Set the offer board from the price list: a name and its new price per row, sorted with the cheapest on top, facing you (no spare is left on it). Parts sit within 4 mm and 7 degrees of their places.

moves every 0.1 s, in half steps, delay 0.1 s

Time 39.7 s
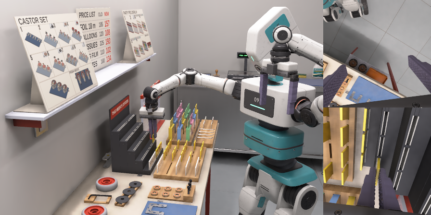C516 R485675723504598520402500520022e536598761 L603591572500600500546500411128e668559559

hold
hold
hold
hold
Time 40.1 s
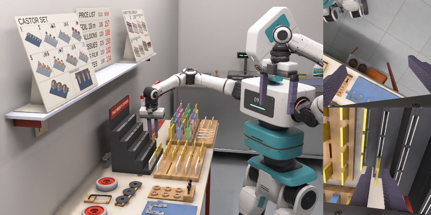C516 R485675723504598520402500520022e536598761 L603591572500600500546500411128e668559559

R500482500
R498462501
R498458501e504480499
R503466501
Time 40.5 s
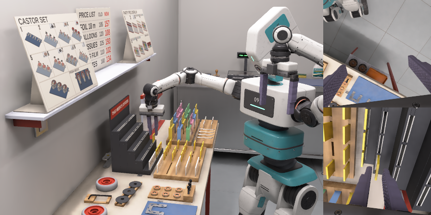C516 R485669723504598520402500520022e536595761 L603591572500600500546500411128e668559559

R524478502
R546490504
R566504511
R579520517
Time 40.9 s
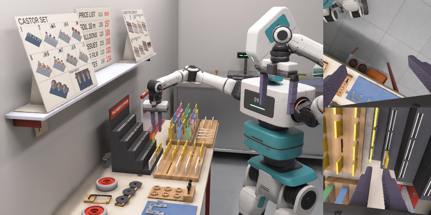C516 R494667724504598520402500520022e540595768 L603591572500600500546500411128e668559559

R582530518
R580534519
R575536519
R566538516
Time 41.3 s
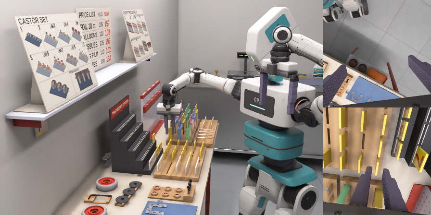C516 R512674729503598520402499520022e548601779 L603591572500600500546500411128e668559559

R549534511
R533528509
R517516504
R504504500
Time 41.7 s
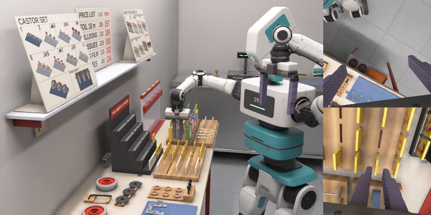C516 R520680730504598520402500520022e552605783 L603591572500600500546500411128e668559559

hold
hold
R500520500
R500538500502500499500e493494494
R500538500e491496493
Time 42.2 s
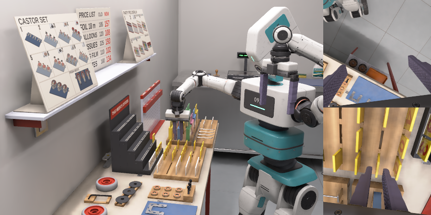C516 R520684730505598520402500520022e551604782 L603591572500600500546500411128e668559559

R497528499
R500518500
hold
hold
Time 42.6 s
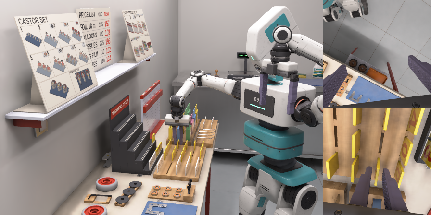C516 R520688730505598521402500520022e550605781 L603591572500600500546500411128e668559559

R500500500498500501478
hold
R500500500500500500500
hold
hold
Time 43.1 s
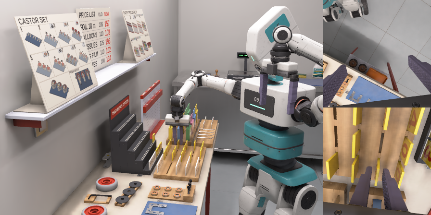C516 R520688730504598520402500520016e550605781 L603591572500600500546500411128e668559559

hold
hold
hold
R500480500
R498456501
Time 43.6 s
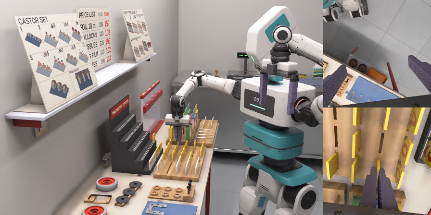C516 R520687730504598520402500520004e551605782 L603591572500600500546500411128e668559559

R494432502
R485420499503500501500
R463430480505500502500
R441450458506500504500e454454447
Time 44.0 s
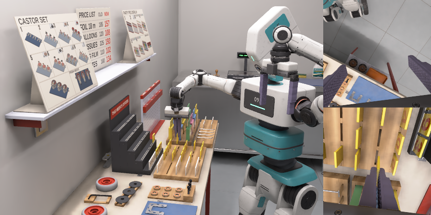C516 R517672730503598521402499520004e549601780 L603591572500600500546500411128e668559559

R433470442507500506500
R429482435507500506500
R427492436505500507500
R424496441503500507500
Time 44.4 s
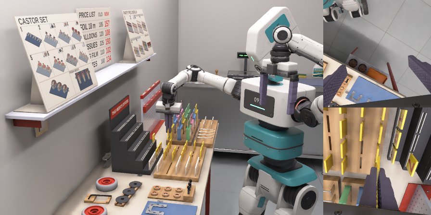C516 R502666717500597526402495521004e537593762 L603591572500600500546500411128e668559559

R422502463
R427510487501500504500
R446522503
R467528510
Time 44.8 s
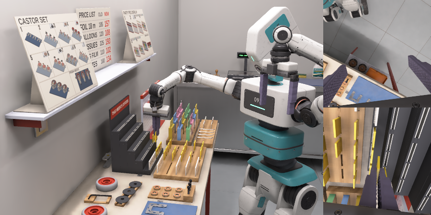C516 R486667710498596528403492521004e532593751 L603591572500600500546500411128e668559559

R486518509499498503500
hold
hold
R500500500
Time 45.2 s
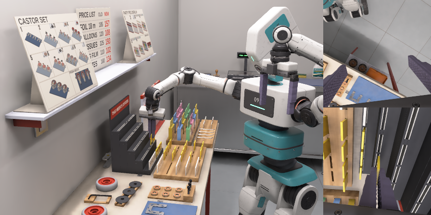C516 R483670712497596527402491520004e532594751 L603591572500600500546500411128e668559559

R500502500
R500510500
R502516499
R504510494
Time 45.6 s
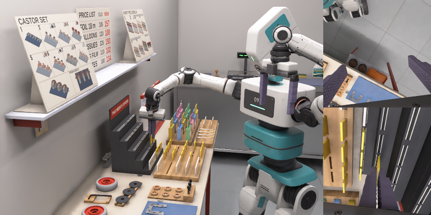C516 R483672712497596527402491520004e532595751 L603591572500600500546500411128e668559559

R508508488e500494496
R504510492496498495500
R501510497490498491500
R497512503487500488500
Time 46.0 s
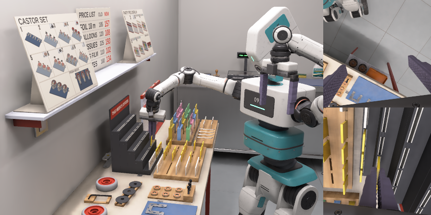C516 R483673711499597525402493520004e532595751 L603591572500600500546500411128e668559559

R495512504489500487500
R497510503
R499508503
hold
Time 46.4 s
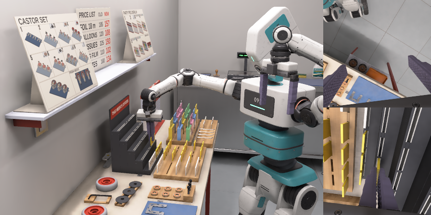C516 R483675712504598521402500520004e531597751 L603591572500600500546500411128e668559559

hold
hold
hold
R500500500500500500518
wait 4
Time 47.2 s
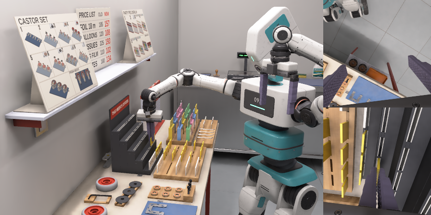C516 R483675712504598521402500520012e531597751 L603591572500600500546500411128e668559559

hold
hold
hold
R500482500
R498464501
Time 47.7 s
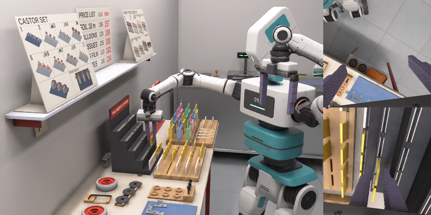C516 R483674712504598521402500520022e531596751 L603591572500600500546500411128e668559559

R497458499
R504464499
R527476488497500499500
R555490475496500500500
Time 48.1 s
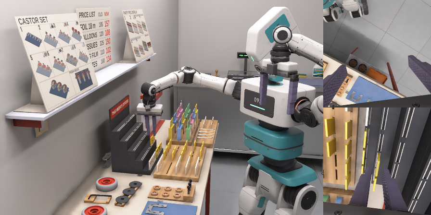C516 R485666711504598520402500520022e533594753 L603591572500600500546500411128e668559559

R576502463494500502500
R588512456490500502500
R593520452487502500500e512502526
R593524452487502500500e510500522
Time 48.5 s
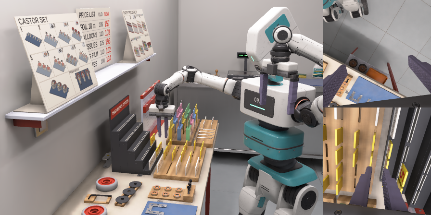C516 R503668701502599513402499520022e535594759 L603591572500600500546500411128e668559559

R593526452485500501500
R591530451485500501500
R587534452487500500500
R582534456489500500500
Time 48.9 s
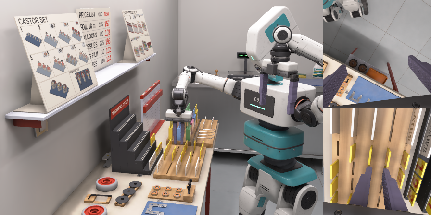C516 R523675691500600504402499520022e536595761 L603591572500600500546500411128e668559559

R566532467493500498500
R545526477
R524516489497500499500
hold
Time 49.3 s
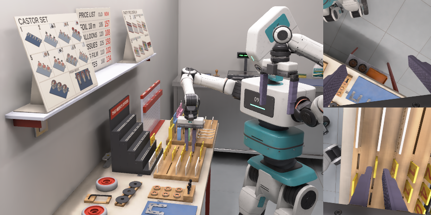C516 R534680685500600501402500520022e534597759 L603591572500600500546500411128e668559559

R500500500
hold
R500502500e501494497
R500518500
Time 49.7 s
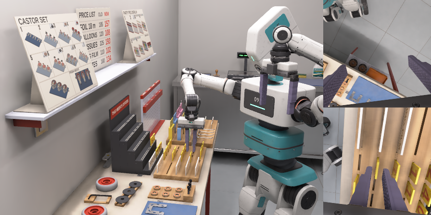C516 R534681685500600500402500520022e535596759 L603592572500600500546500411128e668559559

R500532500
R500536500
R500528500
R500516500
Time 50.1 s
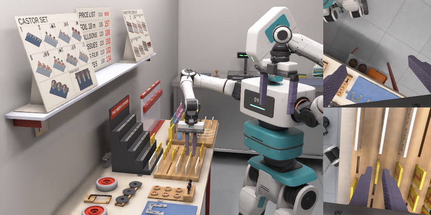C516 R534687685500600500402500520022e534599758 L603591572500600500546500411128e668559559

hold
hold
R500500500500500500478
hold
hold
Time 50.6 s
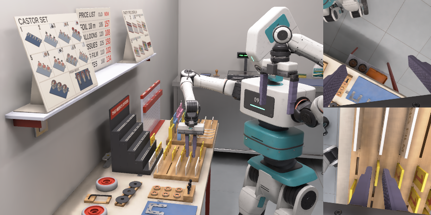C516 R534688685500600500402500520014e533599758 L603591572500600500546500411128e668559559

hold
hold
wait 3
R500478500
R498454501
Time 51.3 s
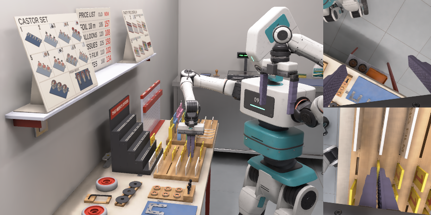C516 R534688686500600500402500520004e534599758 L603591572500600500546500411128e668559559

R494434500
R482422504e512468508
R455432511503500501500
R429454516505500502500
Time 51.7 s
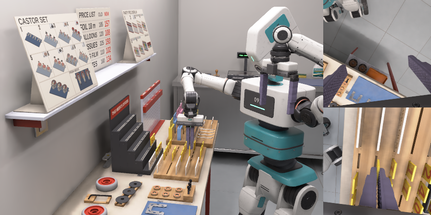C516 R531672686500600500402500520004e536593761 L603591572500600500546500411128e668559559

R415472519506500504500
R408484522505500507500
R407490524505500507500
R406494522505500507500
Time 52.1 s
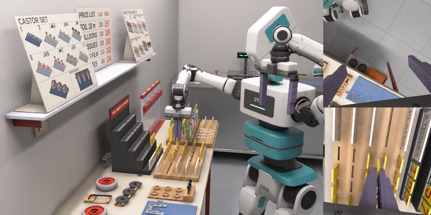C516 R509666691497600504402496520004e536593760 L603591572500600500546500411128e668559559

R406496522505500507500
R407498524505500507500e493494481
R411502525
R420510521
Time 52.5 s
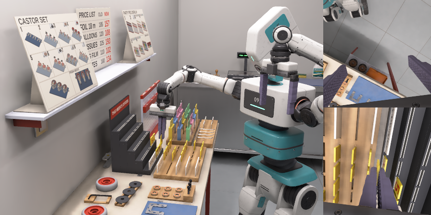C516 R491666696494600507402493520004e534593755 L603591572500600500546500411128e668559559

R444522517
R470526511
R488518507
hold
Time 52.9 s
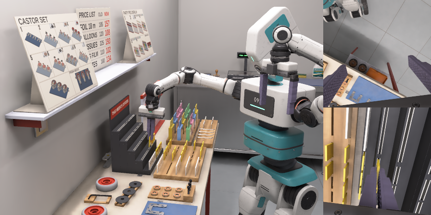C516 R481670699493600507402492520004e532595753 L603591572500600500546500411128e668559559

hold
hold
R500508500
R502514499
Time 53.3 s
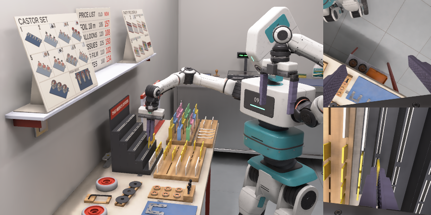C516 R481671700493600507402492520004e532595753 L603591572500600500546500411128e668559559

R506512493
R508506488
R505508492497500497500
R501510497491498493500
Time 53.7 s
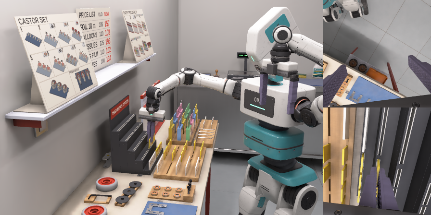C516 R481672699492599507403491521004e532596753 L603591572500600500546500411128e668559559

R498514501489498487500
R495516504489500487500
R497512503493500492500
R500508500
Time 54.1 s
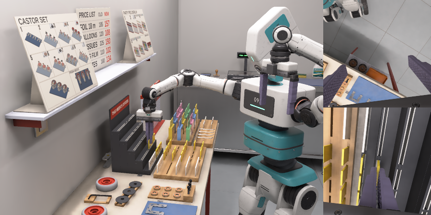C516 R480675700500600500402500520004e532598754 L603591572500600500546500411128e668559559

R500502500
hold
hold
R500500500500500500518
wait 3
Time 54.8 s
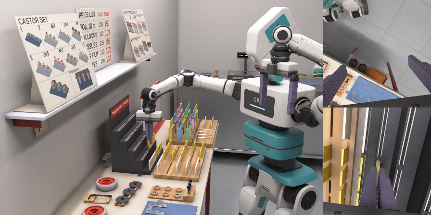C516 R480675700500600500402500520004e532598754 L603591572500600500546500411128e668559559

hold
hold
hold
hold
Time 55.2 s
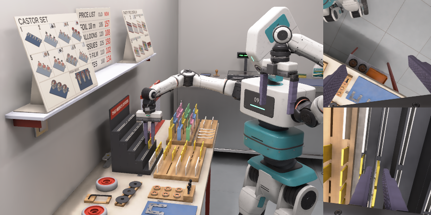C516 R480675700500600500402500520022e532598754 L603591572500600500546500411128e668559559

hold
R498482501
R498464501
R500460500
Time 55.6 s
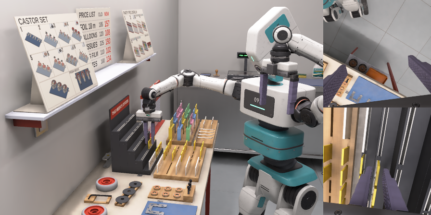C516 R480673700500600500402500520022e532597754 L603591572500600500546500411128e668559559

R504468499
R521478488
R545488472
R564498459e503488503
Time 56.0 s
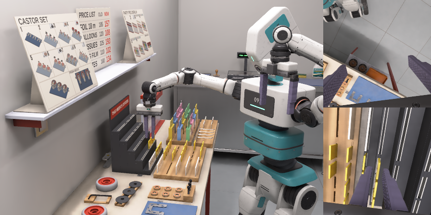C516 R484667698500600500402500520022e533595755 L603591572500600500546500411128e668559559

R573504449e501488497
R578512445e499490492
R577514443e494496485
R579514443e492496478
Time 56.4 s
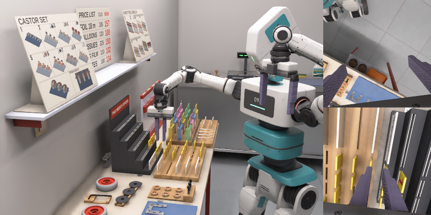C516 R500668687499600500402499520022e533593753 L603591572500600500546500411128e668559559

R579516443
R577518443
R575520444
R577522443
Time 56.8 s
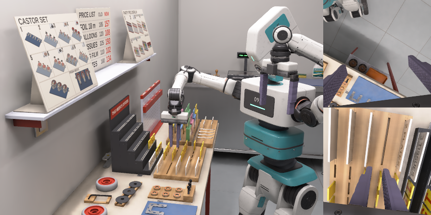C516 R517672674499600500402499520022e530592745 L603591572500600500546500411128e668559559

R577522443
R571524445e491494441
R565526452
R552522461
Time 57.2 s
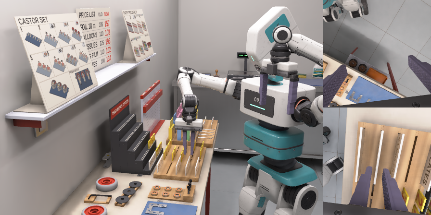C516 R533677662500600500402499520022e528592733 L603592572500600500546500411128e668559559

R537518473
R518510487
hold
R500500500
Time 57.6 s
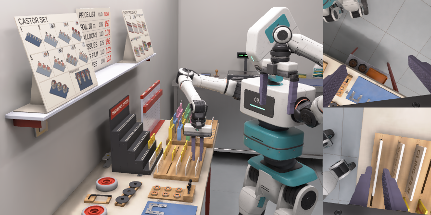C516 R540680657500600500402500520022e527592728 L603591572500600500546500411128e668559559

hold
R500504500
R500518500
R498534501
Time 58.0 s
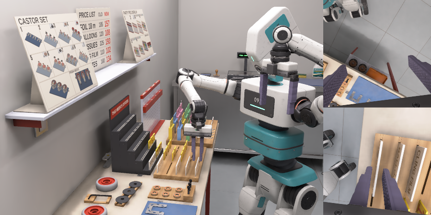C516 R540681657500600500402500520022e527593728 L603591572500600500546500411128e668559559

R498536501
R500528500
R500516500
hold
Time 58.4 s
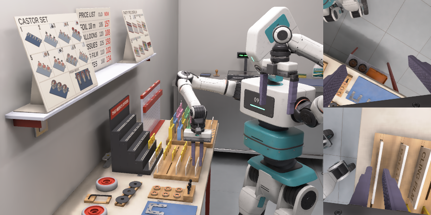C516 R540688657500600500402500520022e526596727 L603591572500600500546500411128e668559559

R500500500
R500500500500500500478
hold
hold
hold
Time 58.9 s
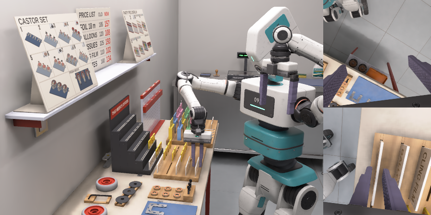C516 R540688657500600500402500520021e526597727 L603591572500600500546500411128e668559559

hold
hold
hold
hold
R500478500
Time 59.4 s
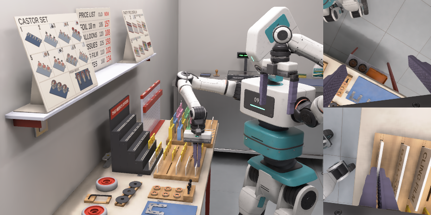C516 R540688657500600500402500520004e526597727 L603591572500600500546500411128e668559559

R498454501
R494432502
R484422504
R456434512503500501500e510468520
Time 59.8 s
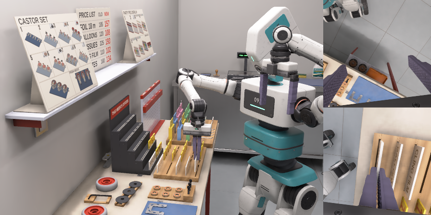C516 R538674657500600500402500520004e528591730 L603591572500600500546500411128e668559559

R428454519503500503500
R413474524503500503500
R407484526504500505500
R405490527
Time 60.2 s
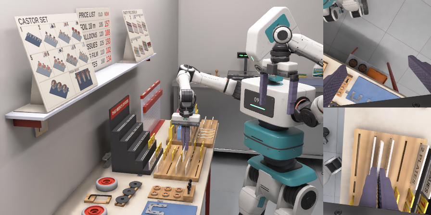C516 R520667662498600502402498520004e529589735 L603591572500600500546500411128e668559559

R405494527502500506500
R406496529503500507500
R407496526503500507500
R407496526
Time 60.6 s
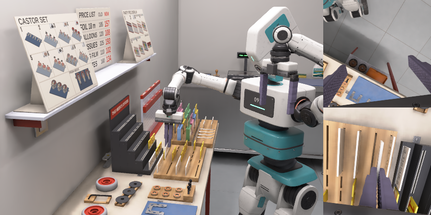C516 R499666668495600504402494520004e528591736 L603591572500600500546500411128e668559559

R407496526501500504500
R411502525501502504500
R421510523e496506478
R445520519501500504500e496508484
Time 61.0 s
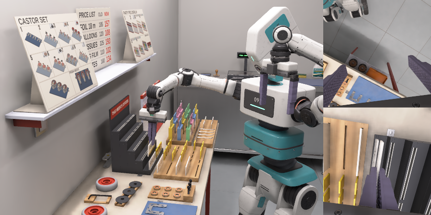C516 R480667674494600505402493521004e527593732 L603591572500600500546500411128e668559559

R468524512
R487518505
hold
hold
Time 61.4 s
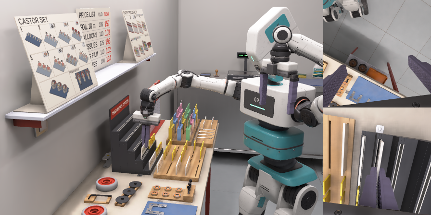C516 R476670676492600505403491520004e527595731 L603591572500600500546500411128e668559559

hold
R503508501
R503514501
R505512496500498500500
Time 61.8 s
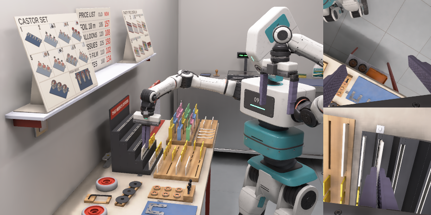C516 R476672676492600505403491520004e527596732 L603591572500600500546500411128e668559559

R509506490499498498500
R504508492499498496500
R501510497495498491500
R498514501493500488500
